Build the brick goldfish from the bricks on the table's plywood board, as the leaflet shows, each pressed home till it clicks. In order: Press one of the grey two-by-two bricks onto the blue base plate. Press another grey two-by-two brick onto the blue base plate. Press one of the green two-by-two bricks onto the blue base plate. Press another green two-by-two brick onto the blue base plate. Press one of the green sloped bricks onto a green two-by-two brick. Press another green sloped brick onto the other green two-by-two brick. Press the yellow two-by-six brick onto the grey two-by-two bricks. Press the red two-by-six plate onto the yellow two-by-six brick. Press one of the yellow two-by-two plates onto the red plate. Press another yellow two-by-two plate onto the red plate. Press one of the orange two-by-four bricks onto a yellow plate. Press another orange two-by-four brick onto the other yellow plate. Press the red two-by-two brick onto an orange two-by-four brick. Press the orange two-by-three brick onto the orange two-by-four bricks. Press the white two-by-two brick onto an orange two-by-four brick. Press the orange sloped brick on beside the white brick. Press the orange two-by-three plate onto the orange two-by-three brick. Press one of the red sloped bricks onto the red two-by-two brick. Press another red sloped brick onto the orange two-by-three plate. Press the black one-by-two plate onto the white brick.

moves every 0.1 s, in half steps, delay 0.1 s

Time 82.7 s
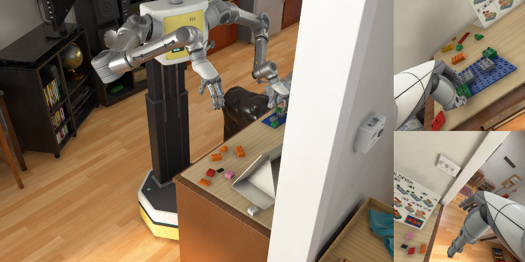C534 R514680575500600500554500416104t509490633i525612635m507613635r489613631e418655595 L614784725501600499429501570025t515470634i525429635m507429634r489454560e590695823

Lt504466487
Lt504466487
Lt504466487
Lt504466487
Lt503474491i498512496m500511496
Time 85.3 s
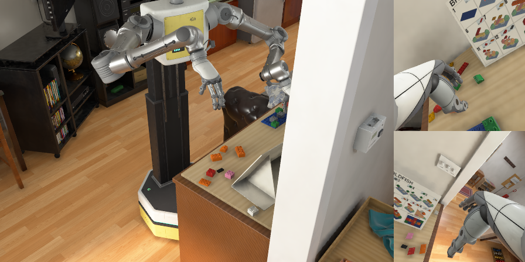C534 R515680575500600500554500416104t509490633i525612635m507613635r489613631e417655596 L618763676500600501428500570048t513481634i525417635m506417635r489456571e610705782

L506538421
L501548456498500499500
L500546487
L498536504
L497524505
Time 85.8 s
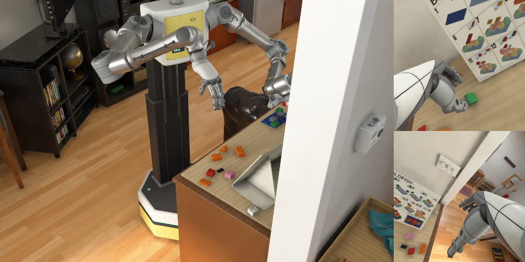C534 R514680575500600500554500416104t509490633i525612635m507613635r489613631e417655596 L620772657500600501428499569048t513481634i525417635m506417635r489456571e607714764

L500512504
hold
L500500500
hold
hold
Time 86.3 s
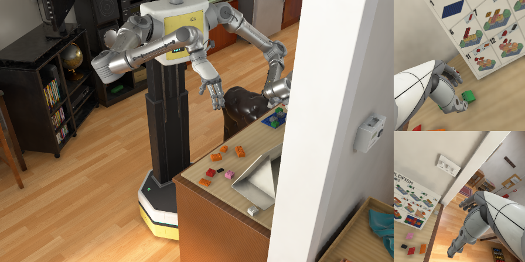C534 R514680575500600500554500416104t509490633i525612635m507613635r489613631e417655596 L620776658500600500428500569048t513481634i525417635m506417635r489456571e606716765

hold
hold
L500510504
L503522508500498500500
L503530508
L499534506t500498500i500501500m501501500
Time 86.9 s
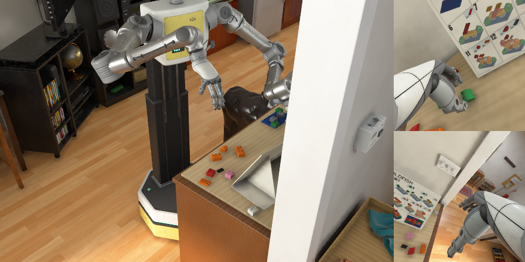C534 R514680575500600500554500416104t509490633i525612635m507613635r489613631e417655596 L620779658500600500427500569048t513481634i525417635m506417635r489456571e605717765

L498532504t501494500i500504500m501505500
L497522501m500505500
L497514501t501495500i500504500m500505500
L497508501t501495500i500504500m500505500
L499502502i500504500m500505500e503496495
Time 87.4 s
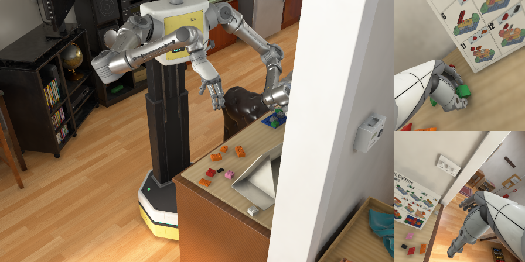C534 R514680575500600500554500416104t509490633i525612635m507613635r489613631e417655596 L620786659500600500427500569036t514475634i525422635m507423635r489456571e602721765

Lt501495500i500504500m500505500
Lt501495500i500504500m500505500
Lt500500499i500504500m500499500
Lt500498499i501500500m500501499
L497492501t502484496i500505499m499507497r500500498
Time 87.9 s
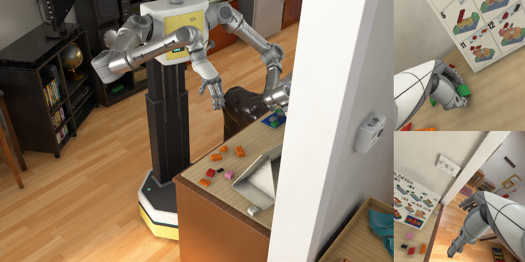C534 R514680575500600500554500416104t509490633i525612635m507613635r489613631e417655596 L620786659500600500427500569030t515473634i525427635m507427636r489456571e602720765

L497482501t503471491i499511497m499514495r500500497
L498466504t504464486i498517495m499518493r500500497
L496454509t504466487r500500497
L487446523t503467487r500500497
L477442540t503467487r500500497
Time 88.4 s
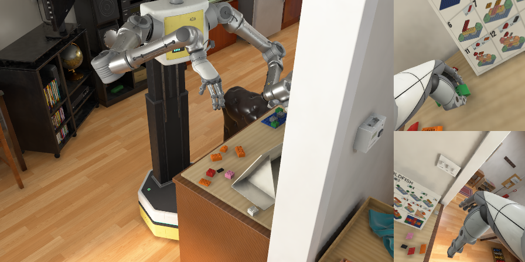C534 R515680575500600500554500416104t509490633i525612635m507613635r489613631e417655596 L620779660500600500427500569025t515469634i526427635m507428635r489456567e604718766

L465448565t504466487r500500497e513468557
L452458588501502503500t503466487r500499497
L445464600t503466487r500499497
L444472602502502501500t503466487
L453500582502502501500t503467487r500499498
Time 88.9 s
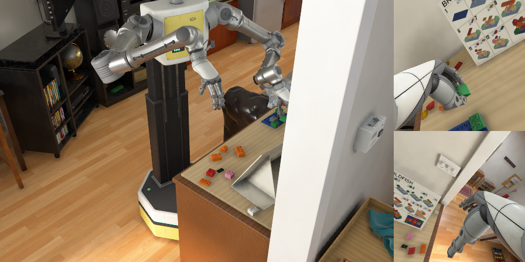C534 R514680575500600500554500416104t509490633i525612635m507613635r489613631e417655596 L610767678500600499428500569025t515469634i526427635m507428635r489456563e606710784

L467526557t503467487e483496545
L483542532t503467487r499499499e485508522
L495546511t503467487r499499499e487518505
L496536503t503467487
L496520503t503467486i497517494
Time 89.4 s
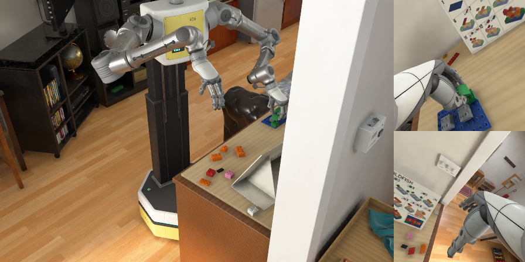C534 R515680575500600500554500416104t509490633i525612635m507613635r489613631e418655596 L603775691499600500429499570025t515469634i526427635m507428635r489454560e601709796

L496508503t503467486
L499504502t503467487
Lt503467487
Lt503467487
L497498501t503467487
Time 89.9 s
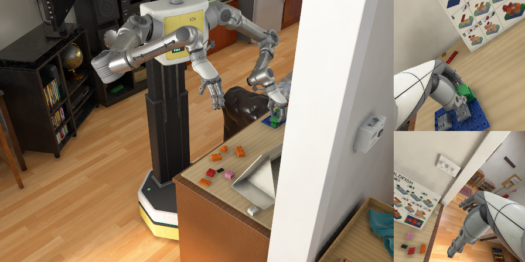C534 R514680575500600500554500416104t509490633i525612635m507613635r489613631e417655596 L603777691499600500429499570025t515469634i525427635m507428635r488454560e600711796

Lt503467487
Lt503467487
Lt503467487
Lt503467487
L496504503496504500500t503467487
L496508505494506499500t503467487
L497508505496504498500t503467487
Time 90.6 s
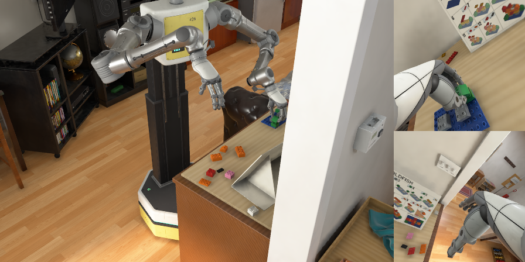C534 R515680575500600500554500416104t509490633i525612635m507613635r489613631e417655596 L602777691499600499429500571025t515469634i525427635m507428635r488454560e600711796

L498508504t503467487
L497506501t502467487
L497504501t502467487
L499506502t502467487
L499510502t502467487
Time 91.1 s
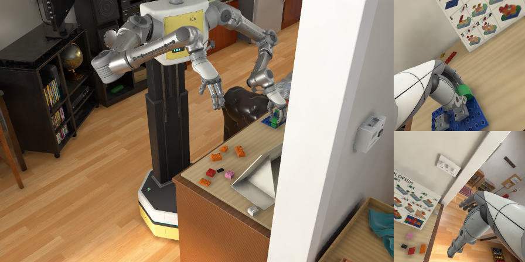C534 R514680575500600500554500416104t509490633i525612635m507613635r489613631e418655596 L602779692500600497431502572025t515469634i525427635m506428635r488454560e598712798

L499514502t502466487
L497516501t502466487
L497516501t502467487
L499520502t502466487
Lt504466486i498516495
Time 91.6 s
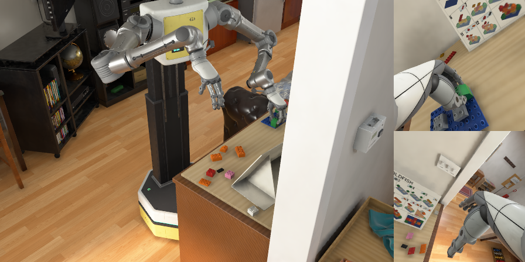C534 R514680575500600500554500416104t509490633i525612635m507613635r489613631e418655595 L602781692500600497431502572025t515469634i525428635m506428635r488454560e598713798

Lt504465487
Lt504465487
Lt504465486
Lt503473491i499512497m500513496
L499508502t501491498i500504499m500504499
L499500502t500501500i500499500m500499500
L499498502
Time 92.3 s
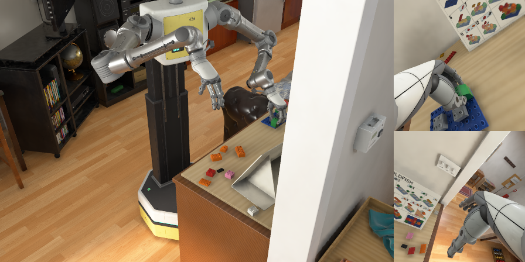C534 R514680575500600500554500416104t509490633i525612635m507613635r489613631e418656595 L602781691500600497431502572026t515470634i525428635m507428635r488454560e598713797

Lt500499500
L496494503t500499500
L496492503t500501500i500498500m500498500
L497488501t499506499i500493500m500494500r500501502
L497482501t499503499i500496500m500497500r500502504
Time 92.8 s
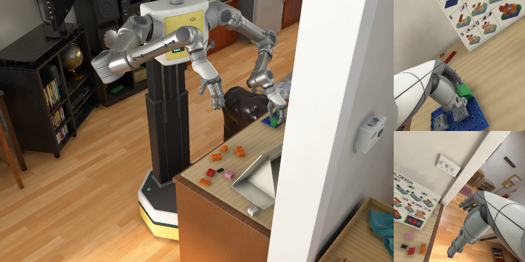C534 R514680575500600500554500416104t509490633i525612635m507613635r489613631e417655596 L602780692500600498431502572031t515473634i525426635m507426635r488454560e598712798

L500468500t499505500i500495501m500496501r500501506
L503454499t499505500i500494500m500495500r501501506e522472495
L513444495500496500500i500496500r501501506e527468489
L528438487500488500500m500497500e528474478
L555452473502478501500i500501500r500500503e528488460
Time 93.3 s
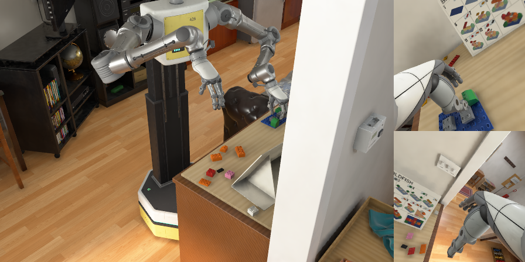C534 R515680575500600500554500416104t509490633i525612635m507613635r489613631e417655596 L604770691500600497430502571047t514480634i525417635m507418635r489456568e602707797

L582470461502468501500e524504443
L597482453503464499500r500500501e520514430
L601488450503462499500e517518422
L602494451503460499500e515520416
L599502453503462499500e509522414
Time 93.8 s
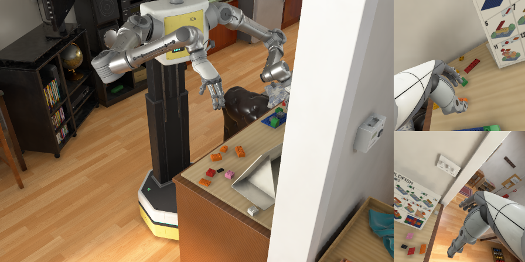C534 R515680575500600500554500416104t509490633i525612635m507613635r489613631e418655596 L626762680499600499412500548048t513481634i525417635m507417635r489456571e608707783

L579522462501470498500e502524426
L557542473499480497500
L530550488500490496500
L508546497
L496534503
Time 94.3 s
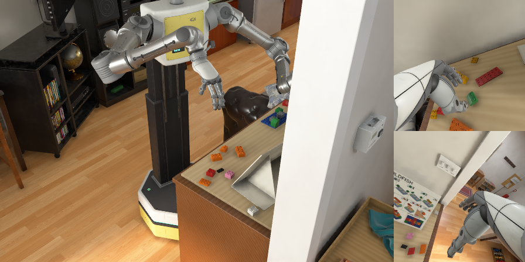C534 R515680575500600500554500416104t509490633i525612635m507613635r489613631e417655596 L645770671499600500403499526048t513481634i525417635m507417635r489456571e608713767

L496520503
L497510501
L497504501
hold
L499500502
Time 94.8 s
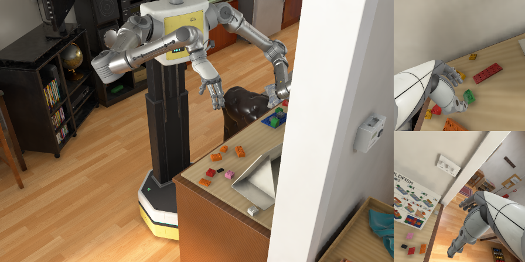C534 R514680575500600500554500416104t509490633i525612635m507613635r489613631e417655596 L645776671500600500404500526048t513481634i525417635m507417635r489456571e606716766

hold
hold
L496508503
L496520503499498502500
L498530504
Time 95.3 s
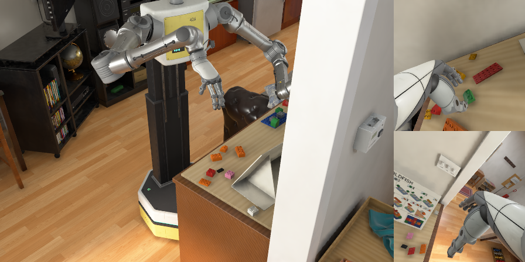C534 R515680575500600500554500416104t509490633i525612635m507613635r489613631e417655596 L645776671500600500404500526048t513481634i525417635m507417635r489456571e606716766

L499534502t500499500i500501500m500502500
L497530501t501496500i500504500m500505500
L497522501e496504489
L497514501t501496500i500504500m500505500
L499506502t500497500i500504500m500505500
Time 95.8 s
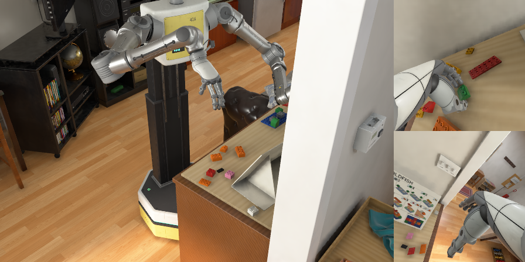C534 R515680575500600500554500416104t509490633i525612635m507613635r489613631e417655596 L645785671499600500403499525041t514478634i525421635m507421635r489456571e604719765

Lt500497500m500505500
Lt500497500i500504500m500505500
Lt500497500i500504500m500505500
Lt500497500m500505500
Lt500501500i500504500m501500500
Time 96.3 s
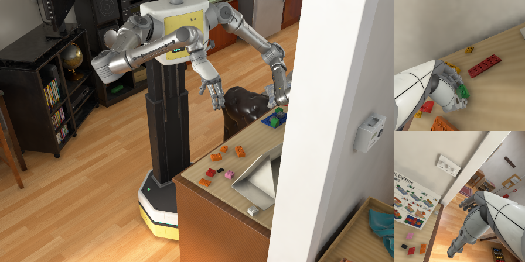C534 R515680575500600500554500416104t509490633i525612635m507613635r489613631e417655596 L645786671499600500403499525031t514475634i525427635m507429635r489456571e603719765

L497492501
L497484501t500501500i500504500m500499499
L498468504t500499500i500499500m499501500
L496456509500502500500t501485498i500504499m499507498r500500499
L485448524500506500500t503472492i499511496m499513495r500500497
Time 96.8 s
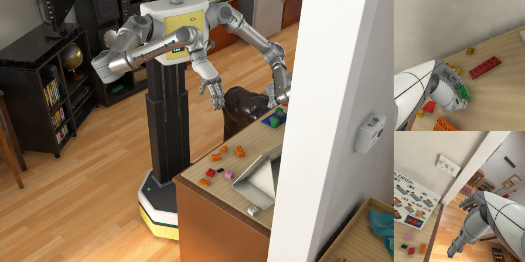C534 R515680575500600500554500416104t509490633i525612635m507613635r489613631e417655596 L645783671500600500403500525031t514476634i525430635m507429635r489456571e604718766

L474446541500512500500t503466488i498517494m499517493
L461452564500518500500t503468488m499517492r500500497e514458575
L450462583502522501500t503467488i497518494m500518492r500500497
L443470595501526503500t503467488r500500497
L438474599499528502500t503467488r500500497
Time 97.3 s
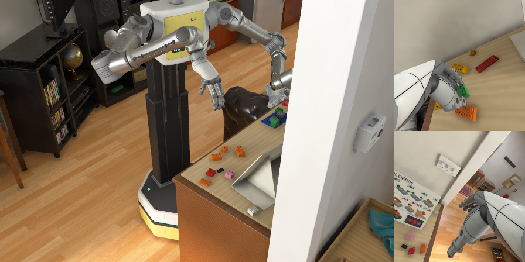C534 R515680575500600500554500416104t509490633i525612635m507613635r489613631e417655596 L637770685500600500407500538025t515472634i525430635m507430635r489456567e607708783

L437478603499530502500t503467488r500499497e490418606
L437480603501530503500t503467487r500499497
L437486603501528503500t503467487r500499497
L438494599501526503500t503467487
L447516581501520503500t503467488r500499498
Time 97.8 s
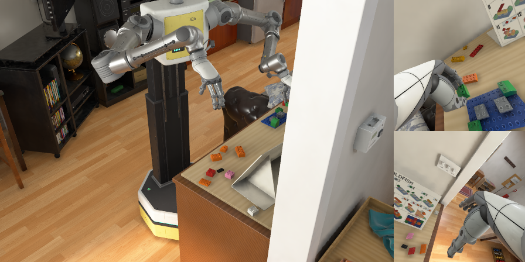C534 R515680575500600500554500416104t509490633i525612635m507613635r489613631e417655596 L621765712500600500421500561025t515472634i525431635m508431635r489455562e603687813

L461538559501514503500t503467488r500498499
L480548533t503467488e479520517
L492546512500502500500t503467488e486534502
L496532503t503467488
L497518501t503467488
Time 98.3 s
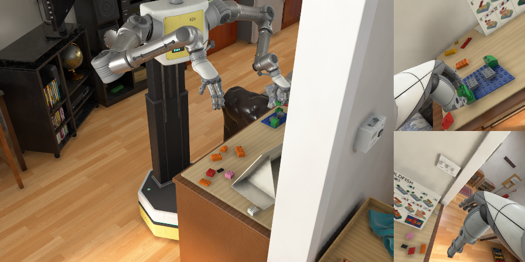C534 R514680575500600500554500416104t509490633i525612635m507613635r489613631e418656596 L612773725499600500428499569025t515472634i525431635m508431635r489453560e595685822

L497508501t503467488
L496504503t503467488
Lt503467488
Lt503467488
Lt503467488
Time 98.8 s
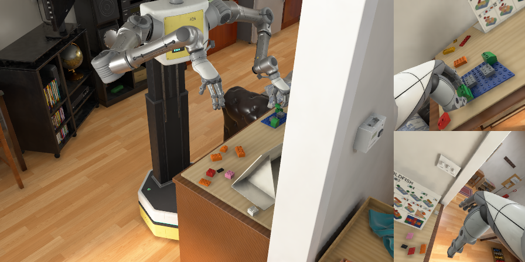C534 R515680575500600500554500416104t509490633i525612635m507613635r489613631e418655595 L612777725499600500428499569025t515472634i525431635m508431635r489453560e594688823

Lt503467488
Lt503467488
Lt503467488
Lt503467488
L501500498501502498500t503467488
L504502497502504496500t503467488
L503502499t503467488
L499504502t503467488
L497504501t503467488
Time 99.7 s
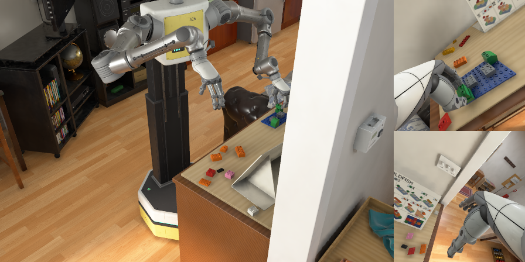C534 R515680575500600500554500416104t509490633i525612635m507613635r489613631e418655596 L613778724500600501429500571025t515472634i525431635m508431635r489453560e595688822

L497504501t503467488
L499504502t503467488
L499504502t503467488
L497506501t503467488
L497508501t503467488i498516495
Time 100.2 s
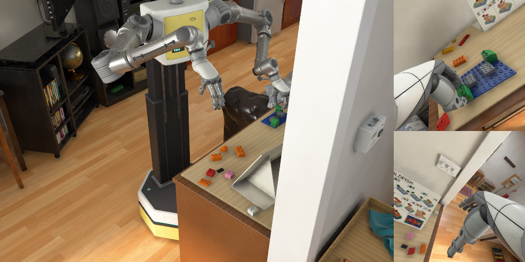C534 R515680575500600500554500416104t509490633i525612635m507613635r489613631e418655596 L613779725500600501429500571025t515472634i525431635m508431635r489453560e594690822

L497512501t503467488m498518493
L497516501t503467488
L499518502t503467488
L499518502t503466488m499517493
L496520503t504465487m499516493
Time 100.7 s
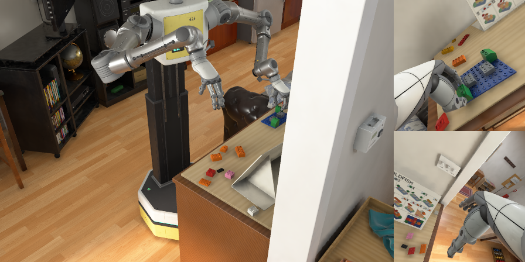C534 R514680575500600500554500416104t509490633i525612635m507613635r489613631e418655595 L613780724501600501429500571025t515473634i525431635m507432635r489453560e593691822

Lt504465487
Lt504465487
Lt504465488
L498516504t503473492i498512497m499512496
L498508504t501491498i499504499m500504499
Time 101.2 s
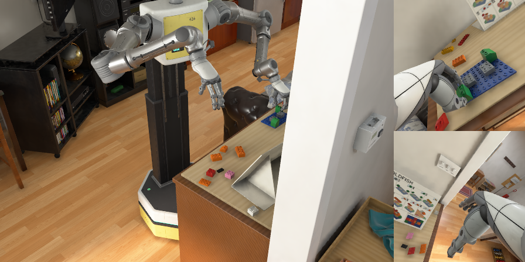C534 R514680575500600500554500416104t509490633i525612635m507613635r489613631e418656595 L613780724501600501429500571025t515473634i525432635m507432634r489453560e593691821

L499500502t500501500i500499500m500500501
L499498502m500499500
L497496501
L496494503t500499500i500499500
L496492503t500501500i500497500m500498500
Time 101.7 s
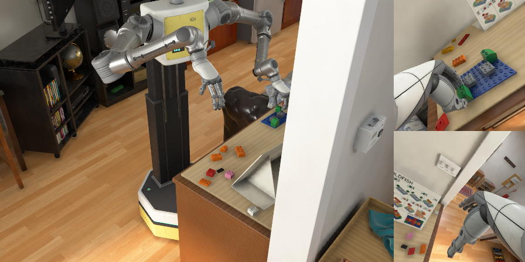C534 R515680575500600500554500416104t509490633i525612635m507613635r489613631e418655595 L613780724500600501429499571030t514476634i525430635m507430635r489453560e594691822

L497486501t499504500i500492500m500492500r500501503
L498480499t500501500i500496500m500495500r500502505
L498468499t500503500i500495500m500494500r500502506e515472496
L501454498t499504500i500494500m500494500r500501505e522456495
L516442485500504500500t500503500r500501505e533444487
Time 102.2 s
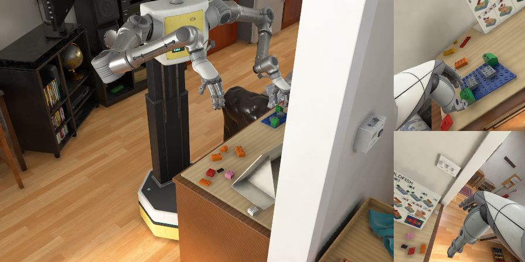C534 R515680575500600500554500416104t509490633i525612635m507613635r489613631e418655595 L614774724501600501429500571040t514479634i525423635m507422635r489455566e595687822

L532438469500510500500r500501504e541442473
L556450447500518500500e551450453
L576468427500522500500e554470437
L587478417500526500500r500500501e553480428
L588482415497528501500
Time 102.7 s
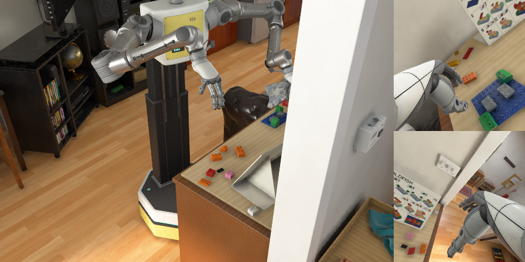C534 R515680575500600500554500416104t509490633i525612635m507613635r489613631e418655596 L628763711500600501440499580047t513481634i525418635m507418635r489456571e606674812

L588484415497526501500
L588486415498526499500
L588492415498528499500
L589496413499526497500
L592500412499524497500
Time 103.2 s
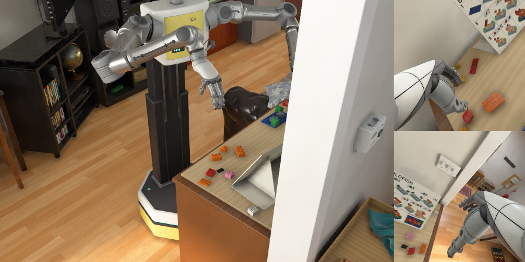C534 R515680575500600500554500416104t509490633i525612635m507613635r489613631e417655596 L653761687499600500463499593047t513481634i525418635m507418635r489456571e619672790

L588506415501524498500
L575522425499522497500
L557540440499516497500
L530550468
L509548491501502498500
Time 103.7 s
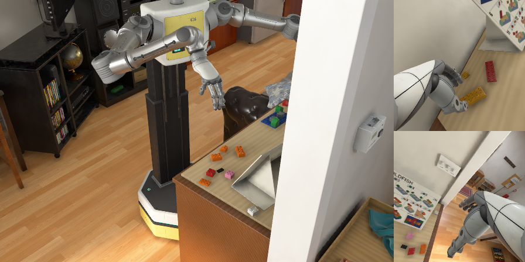C534 R515680575500600500554500416104t509490633i525612635m507613635r489613631e417655596 L673767667499600500481500598047t513481634i525418635m507418635r489456571e624678759

L498538504
L496526505
L497512501
L496504498
hold
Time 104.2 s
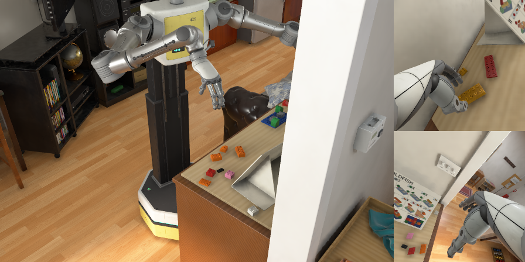C534 R515680575500600500554500416104t509490633i525612635m507613635r489613631e417655596 L674775667500600500481500598047t513481634i525418635m507418635r489456571e622685754

hold
hold
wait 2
L495496502
hold
hold
